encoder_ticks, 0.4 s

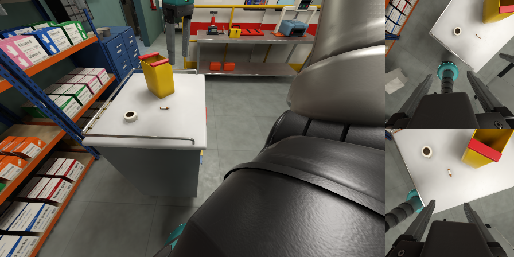R joints -26 133 29 87 129 -83 -3, 417 -313 1154, 8 6 -100, 33 -94 -3, 66. L joints 143 -14 -131 37 -20 108 -139, 396 -65 1288, 0 0 -100, 0 -100 0, 80. Torso joints 256. Camera 68 -53 1304, 49 -45 -75, -67 -74 0
1747,3557,2382,3038,3520,1108,2019,66,3677,1894,555,2465,1819,3272,467,80,256

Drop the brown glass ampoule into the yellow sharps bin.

1567,3559,2435,3020,3485,1275,1865,36,3676,1894,555,2466,1819,3272,467,80,256
